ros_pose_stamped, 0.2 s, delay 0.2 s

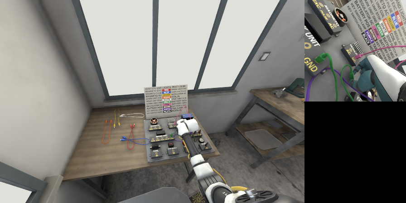R 502 -379 35, 2 -26 -96, 99 10 -1, 8, tips 14 30 125, 17 61 126, 7 44 64, -10 42 57, -22 41 51. Base. Camera 65 -10 740, 76 -20 -62, -25 -97 1
pose: {position: {x: 0.5024, y: -0.3793, z: 0.0346}, orientation: {x: 0.663, y: 0.737, z: -0.091, w: 0.097}}
gripper: {position: 0.0077}
thumb: {thumb_x: 0.0140, thumb_y: 0.0297, thumb_z: 0.1248}
index: {index_x: 0.0169, index_y: 0.0606, index_z: 0.1262}
middle: {middle_x: 0.0068, middle_y: 0.0442, middle_z: 0.0641}
ring: {ring_x: -0.0103, ring_y: 0.0416, ring_z: 0.0568}
little: {little_x: -0.0220, little_y: 0.0410, little_z: 0.0513}
base: {forward: 0.0000, left: 0.0000, turn_left: 0.000}

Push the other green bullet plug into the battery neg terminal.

pose: {position: {x: 0.5014, y: -0.3736, z: 0.0430}, orientation: {x: 0.639, y: 0.711, z: -0.197, w: 0.215}}
gripper: {position: 0.0120}
thumb: {thumb_x: 0.0150, thumb_y: 0.0277, thumb_z: 0.1238}
index: {index_x: 0.0149, index_y: 0.0666, index_z: 0.1252}
middle: {middle_x: 0.0058, middle_y: 0.0436, middle_z: 0.0735}
ring: {ring_x: -0.0102, ring_y: 0.0400, ring_z: 0.0619}
little: {little_x: -0.0210, little_y: 0.0390, little_z: 0.0563}
base: {forward: -0.0001, left: 0.0000, turn_left: 0.000}
